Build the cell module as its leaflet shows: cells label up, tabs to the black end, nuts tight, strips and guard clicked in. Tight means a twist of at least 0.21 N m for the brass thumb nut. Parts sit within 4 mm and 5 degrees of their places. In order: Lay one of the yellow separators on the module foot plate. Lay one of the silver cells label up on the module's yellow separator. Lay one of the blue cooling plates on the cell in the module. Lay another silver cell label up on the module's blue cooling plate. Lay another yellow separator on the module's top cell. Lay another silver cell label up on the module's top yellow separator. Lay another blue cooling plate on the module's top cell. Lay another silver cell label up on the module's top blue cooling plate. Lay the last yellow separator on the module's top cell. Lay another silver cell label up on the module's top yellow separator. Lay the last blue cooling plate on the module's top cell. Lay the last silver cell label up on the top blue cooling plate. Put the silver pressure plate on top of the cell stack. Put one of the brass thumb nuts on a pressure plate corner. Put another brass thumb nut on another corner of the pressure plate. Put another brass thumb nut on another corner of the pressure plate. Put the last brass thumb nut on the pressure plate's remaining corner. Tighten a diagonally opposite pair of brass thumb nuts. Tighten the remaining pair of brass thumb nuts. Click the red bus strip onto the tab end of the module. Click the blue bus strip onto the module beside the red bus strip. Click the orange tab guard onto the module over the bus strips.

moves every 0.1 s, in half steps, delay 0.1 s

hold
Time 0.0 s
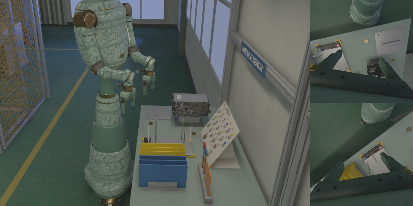C525 R462716682500600499542501591110e409666731 L492716756500600500543500590110e460663821

Le510500505
Le525498512
Le531494514
hold
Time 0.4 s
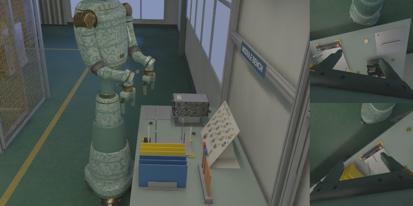C525 R462716682500600499542501591110e409666731 L492716756500600500543500590110e464662823

hold
hold
hold
Re491502489
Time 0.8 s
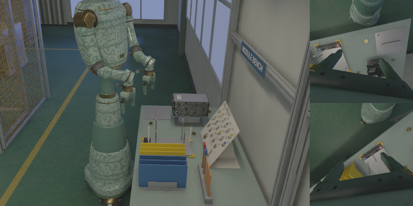C525 R462716682500600499543500591110e409666731 L492717756500600500543500590110e465662823

Re477504476
Re476504472
R498498500
hold
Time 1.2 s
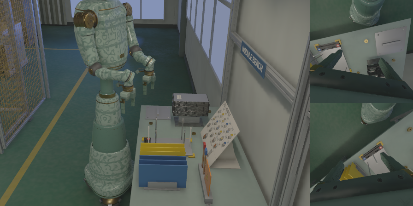C525 R462716682500600499543501591110e406666727 L492717756500600500543500590110e465662823

hold
hold
B501496505
B502488515
